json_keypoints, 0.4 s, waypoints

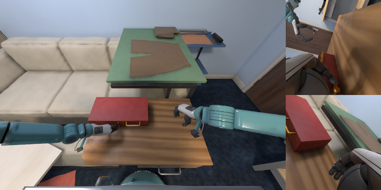R 402 -194 852, 0 0 -100, 91 42 0, 40, tips 15 19 124, 21 74 125, 4 74 125. L 407 182 729, 50 -22 -83, 0 97 -26, 16, tips 15 -25 125, 15 -68 125, 7 -44 74. Base. Head 0 50. Camera 148 0 1351, 64 0 -77, 0 -100 0
{"right": {"points": [401.1, -193.5, 972.3, 374.3, -206.3, 852.2, 428.8, -181.2, 852.4], "thumb": [14.8, 19.1, 124.5], "index": [21.3, 74.2, 125.5], "middle": [4.2, 74.0, 124.9]}, "left": {"points": [346.4, 208.8, 829.5, 406.7, 199.1, 724.7, 406.7, 164.7, 734.0], "thumb": [15.1, -25.2, 124.7], "index": [15.0, -67.9, 125.4], "middle": [6.7, -43.7, 74.3]}, "base": [0.0, 0.0, 0.000], "head": [-0.001, 0.871]}

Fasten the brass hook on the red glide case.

{"right": {"points": [401.3, -193.6, 972.3, 374.4, -206.4, 852.2, 429.0, -181.2, 852.4], "thumb": [15.0, 19.4, 124.4], "index": [21.2, 73.9, 125.4], "middle": [4.2, 73.9, 124.9]}, "left": {"points": [347.7, 209.7, 829.9, 408.0, 200.0, 725.1, 408.0, 165.9, 734.2], "thumb": [15.0, -25.2, 124.7], "index": [15.2, -68.4, 126.1], "middle": [6.6, -43.7, 73.7]}, "base": [0.1, 0.0, 0.000]}
